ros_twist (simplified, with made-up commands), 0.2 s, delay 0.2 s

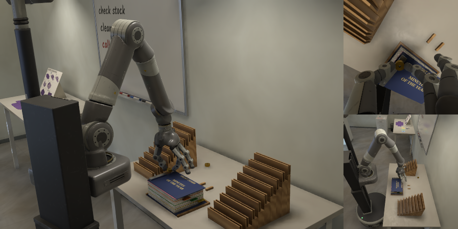R 464 5 113, 3 -5 -100, 34 -94 6, 21, tips 0 -26 175, 30 94 176, 0 19 178, -30 95 176. Base. Camera -777 -1152 861, 71 64 -28, 66 -75 -6

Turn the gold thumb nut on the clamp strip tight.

twist: {linear: {x: -0.003, y: -0.001, z: -0.002}, angular: {x: -0.01, y: 0.01, z: -2.02}}
gripper: {position: 0.006}
thumb: {thumb_x: 0.000, thumb_y: 0.000, thumb_z: 0.000}
index: {index_x: 0.000, index_y: 0.000, index_z: 0.000}
middle: {middle_x: 0.000, middle_y: 0.000, middle_z: 0.000}
ring: {ring_x: 0.000, ring_y: 0.000, ring_z: 0.000}
cmd_vel: {linear: {x: 0.000, y: 0.000}, angular: {z: 0.00}}
